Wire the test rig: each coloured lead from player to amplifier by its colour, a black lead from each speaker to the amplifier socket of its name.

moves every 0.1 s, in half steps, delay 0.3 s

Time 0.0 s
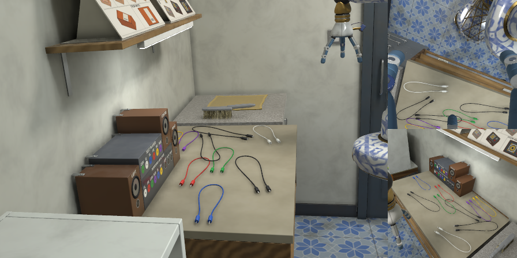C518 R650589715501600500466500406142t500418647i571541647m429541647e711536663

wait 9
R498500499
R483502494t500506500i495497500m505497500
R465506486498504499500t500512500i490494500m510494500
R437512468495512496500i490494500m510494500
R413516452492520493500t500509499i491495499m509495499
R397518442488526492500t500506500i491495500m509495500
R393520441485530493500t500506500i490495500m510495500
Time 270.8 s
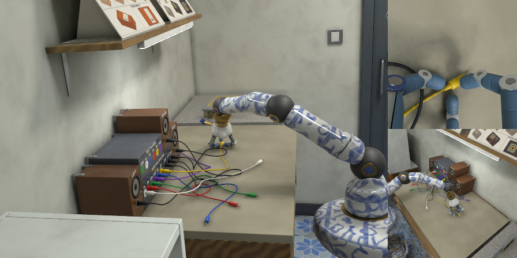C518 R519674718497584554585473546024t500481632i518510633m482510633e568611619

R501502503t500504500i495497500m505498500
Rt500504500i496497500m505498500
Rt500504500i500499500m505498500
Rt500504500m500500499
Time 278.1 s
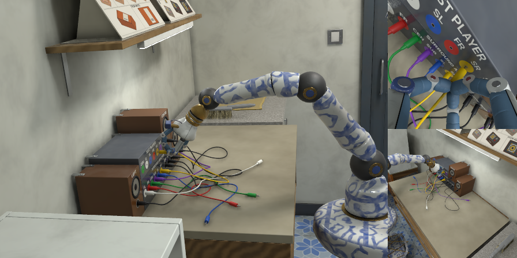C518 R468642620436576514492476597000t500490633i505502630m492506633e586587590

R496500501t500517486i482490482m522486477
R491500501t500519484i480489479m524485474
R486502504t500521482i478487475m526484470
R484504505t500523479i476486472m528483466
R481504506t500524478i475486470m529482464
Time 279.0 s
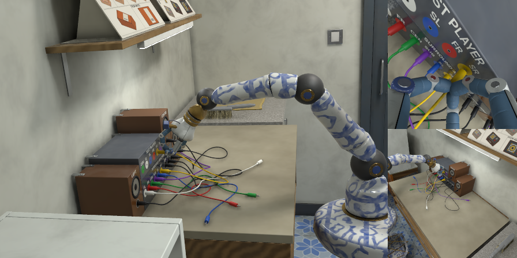C518 R466642621436576514492476597000t500490633i503502630m491506633e584589590

R491504501
R497502501
R502500501
R504498499m530482463
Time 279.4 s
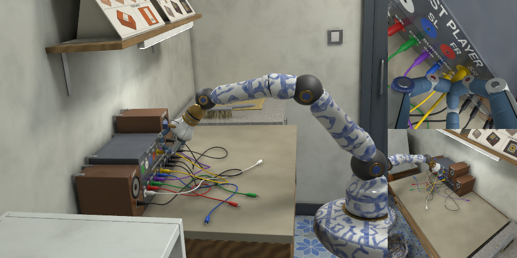C518 R466642621437576514492476597000t500490633i503502629m491506633e583589590

R504498499
Rt500524477i475485470
Rm530481462
hold
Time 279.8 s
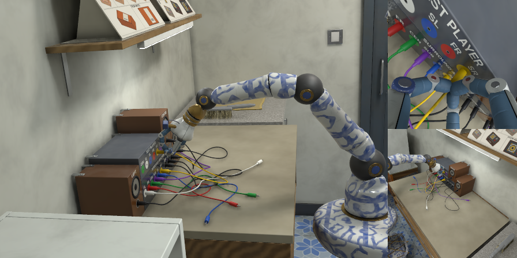C518 R466642621436576514492476597000t500491633i504503630m492506634e584589590

Rt500524477
Rt500517484i482489480m523485473
Rt500502495i499499495m506495490
Rt500490501i512506502m492503498
Rt500488501i514508503m490505499
Rt500488501i512508504
Rt500495499i506504501m494503501
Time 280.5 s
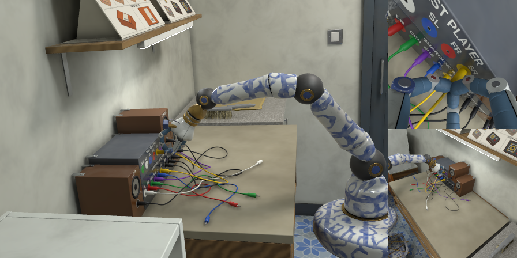C518 R466642621436576514492476597001t500490632i505503630m492506633e584588590

Rt500500499i502501500m498501500
R502500501
R504500499
R507500498
R511496497
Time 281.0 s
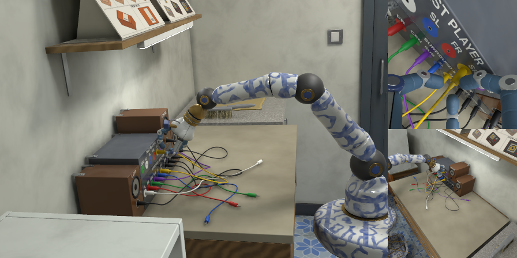C518 R466642620436576514492476597024t500479632i517510632m483510632e584588590

R518490496
R525478496
R527470494
R525468494
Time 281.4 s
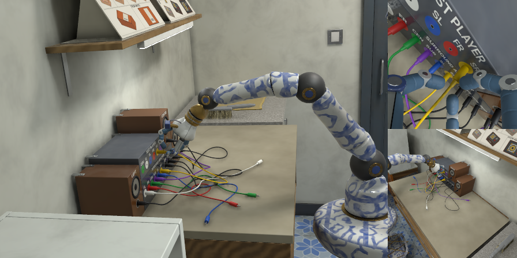C518 R468642620436576514492476597024t500480633i517510632m483510632e586587590

R521474494
R511484497
R504494499
hold
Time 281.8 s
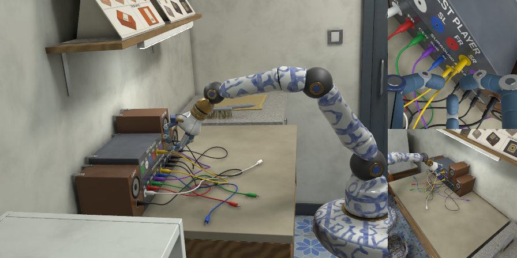C518 R473636619436576514492476597024t500480633i517510632m483510632e592584589

hold
R508498513t500505500i496498500m504498500
R519498532t500507497i492496496m508495496
R536504556501506496500t500502500i499499500m501499500
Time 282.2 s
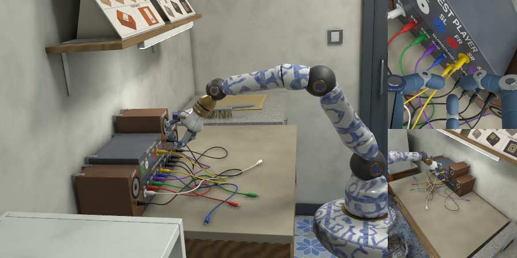C518 R475634619436576514492476597024t500480633i517510632m483510632e593583589

R546514577503512492500t500503499i496498498m504498498
R555522588501516492500t500509494i488493491m512493491
R558530591501520490500t500501499i498499499m502499499
R554542585502522488500t500497502i503502503m497502503e499500504
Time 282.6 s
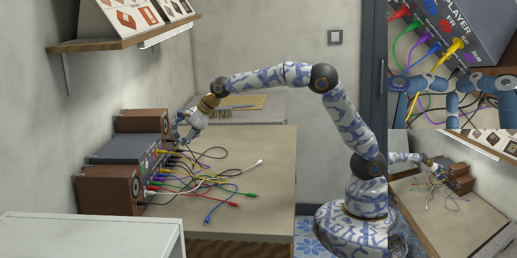C518 R480635627438577516495475597014t500485631i513507631m487507631e596581591

R547558579502522488500e487506500
R541578566501522490500
R535588554503520491500
R528582543503514492500
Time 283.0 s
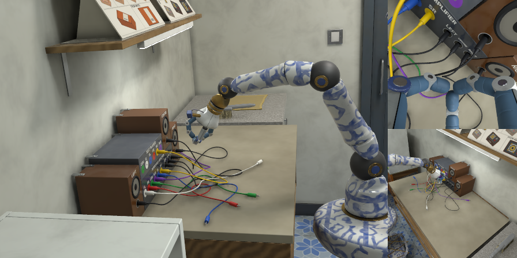C518 R492643646447581525507475597009t500486631i510506630m489506630e598580594

R520570534500510494500
R515548524
R510528514
R506512506
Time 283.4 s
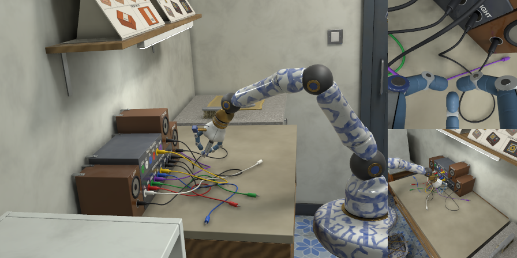C518 R499660657455584532517473595015t500484633i513508632m487508632e593583595

hold
hold
hold
R494504504
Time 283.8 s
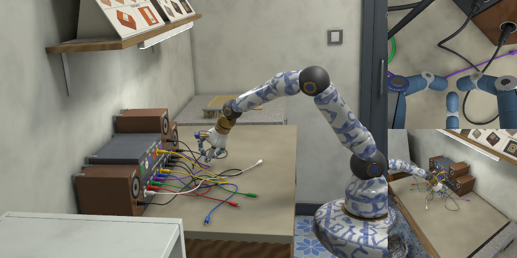C518 R501666660456584532518473595015t500484633i513508632m487508632e591584596

R489512509
R485522514
R485526512502500501500
R492526510
R496524505
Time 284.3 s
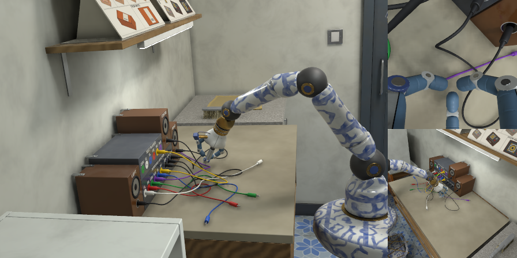C518 R499668661456584532518473595015t500484633i513508632m487508632e589585597

R499522502
R500518500
R500510500
hold
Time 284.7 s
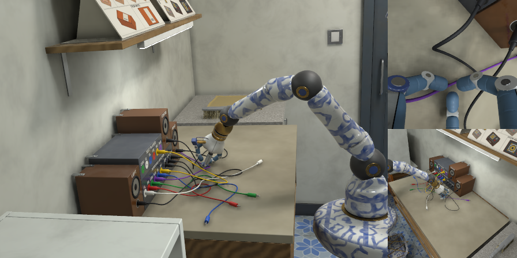C518 R498673663456584533518473594015t500484633i513508632m487508632e585588599

Rm500499500
hold
Rt500503500i498499500m502498500
Rt500505500i496498500m504497500
hold
Rt500504500i496497500m504497500
Rt500504500i496497500m504497500
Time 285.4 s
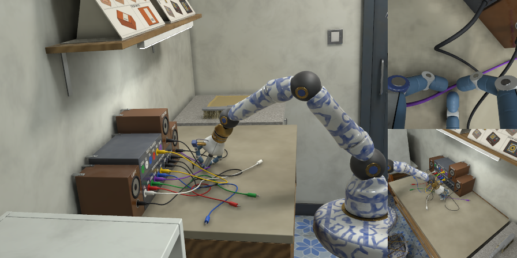C518 R498675663456584533518473594014t500485632i513508632m487508632e585588599

Rt500504501i496497500
Rt500504501i496498500m504496500
Rt500505500i495498500m504496499
Rt500506500i495497500m505495499
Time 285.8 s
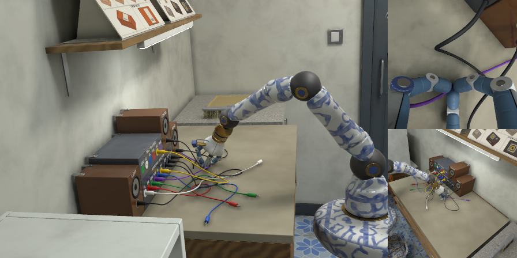C518 R498675663456584533518473594004t500490632i508505633m492506633e584588599

Rt500501499i494497499m506495498
Rt500503498i497498497m503496497
Rt500506496i493496494m506494494
Rt500508495i492496493m508494493
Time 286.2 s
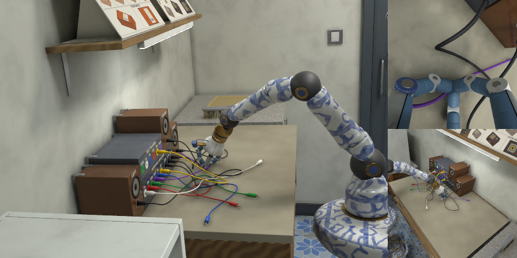C518 R498675663456584533518472594000t500493634i506504635m493506635e584588599

hold
hold
R500496500t500508495i490494492m509493493
R500488500t500511492i487492488m513490488
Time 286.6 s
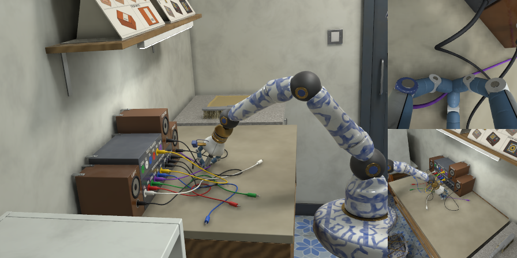C518 R498675663456584533518472594000t500493634i505503635m494506634e584588599

R500478500m513491489
R500474500t500508495i491494492m509493493
R500476500t500507496i492495493m508493494
R500478500
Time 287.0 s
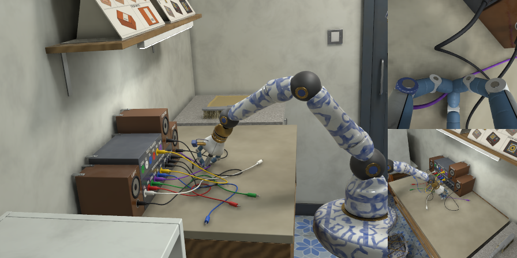C518 R498674663456584533518472594000t500494634i505503635m494506634e585588599

R500486500
Rt500507495
hold
hold
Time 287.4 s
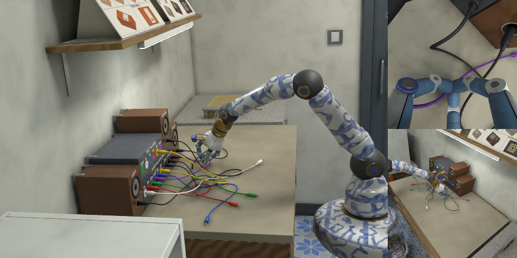C518 R498669663456584533518472594000t500494634i505503635m494506634e586587598

R505498497
R509498492
R518496485
R526494479
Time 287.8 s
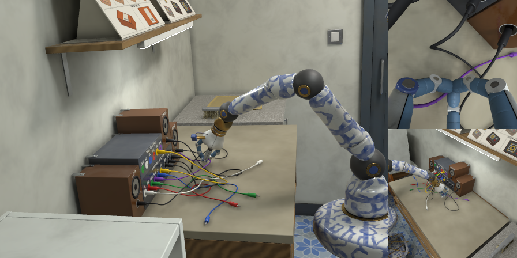C518 R498668663456584533518472594000t500494634i505503635m494506634e587587598

R535494472
R539494465
R540494461
R540494456i491494493m509493493
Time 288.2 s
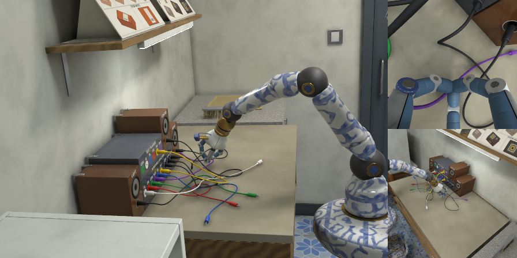C518 R501668660456584533518472594000t500494634i505503635m494506634e590584596

R539498454
R537498451i492495493m508493493
R535498453t500508494i491494492m509492492
R534500450t500507495m509493493
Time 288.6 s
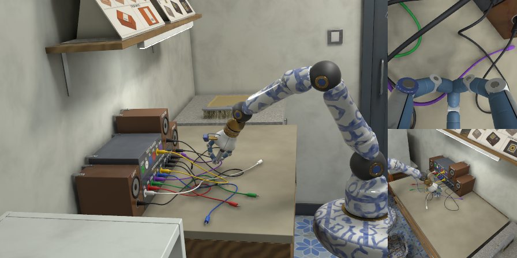C518 R510666652456583533518472594000t500494634i505503635m494506634e599580592

R532500449i492495493m508493493
R532500449
R532500448498500499500
R530502447
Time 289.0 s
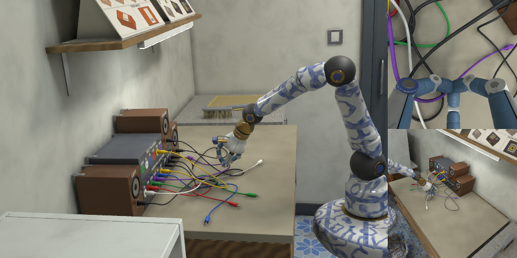C518 R518666642456583533519472594000t500494634i505503635m494506634e609576588

R532502448
R532502448499500497500
R528500453
R525500462t500508494i491494492m509492492
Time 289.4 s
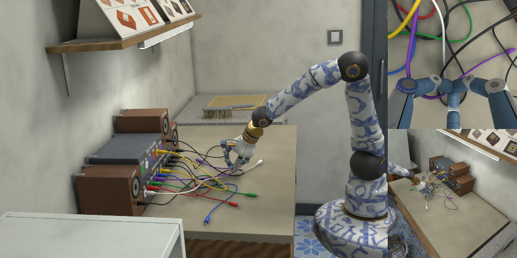C518 R524667631456584533519473594000t500494634i505503635m494506634e619574589

R520500473t500509494i489493491m511492491
R512500483t500510493i488493489m512491490
R509500492t500511492i487492488m513490488
R507500498t500512491i486491487m514490487
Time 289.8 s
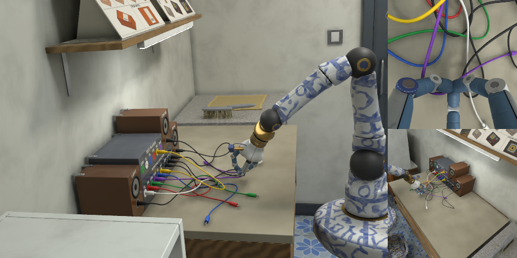C518 R530667621457584533519473594000t500494634i505503635m494506634e627573597

Ri485491486m515490487
hold
hold
hold
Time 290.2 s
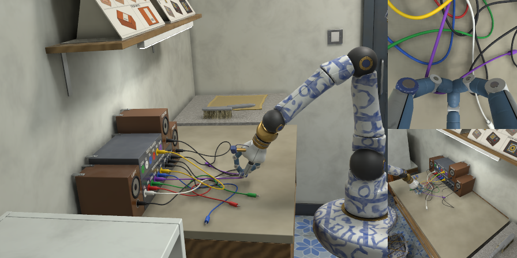C518 R531667619457584533519473594000t500494634i505503635m494505634e628573599

R503512505
R499522508
R497522509
R499516508
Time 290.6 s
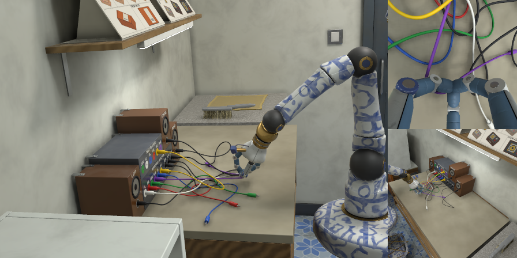C518 R531667618457584533520473594000t500494634i505503635m494505634e628573599

hold
hold
hold
Rt500510492i488492488m512491488
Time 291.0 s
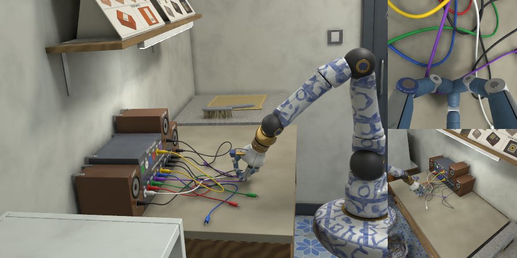C518 R530671620457584533519473594000t500494634i505503635m494505634e624573593

Rt500501495i497498493m503496493
Rt500490499i508504497m493502497
Rt500486501i512507499m489505499
Rt500486502i513508501m488506501
